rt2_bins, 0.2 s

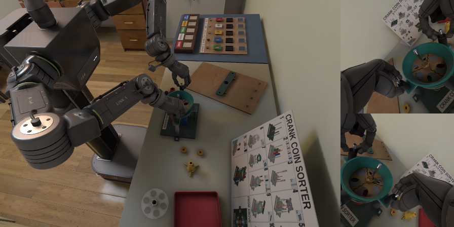R 509 -131 970, 0 0 -100, 98 17 0, 15, tips 12 25 104, 20 53 105, 5 52 105, -8 34 55, -18 33 50. L 510 29 970, 0 0 -100, -98 17 0, 15, tips 13 -25 104, 20 -53 106, 5 -52 106, -8 -34 56, -18 -33 50. Base. Camera 629 -543 1556, -19 57 -80, 98 19 -10

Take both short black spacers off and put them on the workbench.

0 129 128 126 128 128 128 219 128 131 128 127 126 128 128 128 129 128 128 128 128 128 128 128 128 126 128 128 128 215 128 125 128 128 128 128 128 128 128 128 128 128 128 128 128 128 128 128
